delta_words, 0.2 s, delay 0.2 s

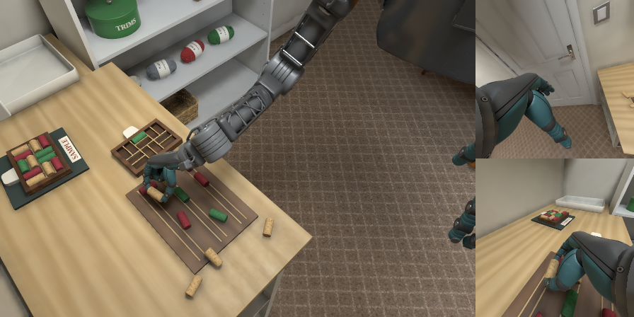R -215 752 430, -31 85 -43, -82 -1 57, 27, tips 15 16 124, 15 73 125, 6 43 67, -10 41 59. L 274 363 202, -12 99 1, 35 3 94, 96, tips 15 12 123, 21 -106 124, 4 -106 125, -13 -107 122. Base. Camera 817, 0 82 58, 100 1 0

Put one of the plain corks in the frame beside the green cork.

R left 16 up 8 away 43 tipaway 1 ccw 17 tipright 1 close 15t501510499i501491498m500501496r500501497 L right 0 tipaway 0 B500500500
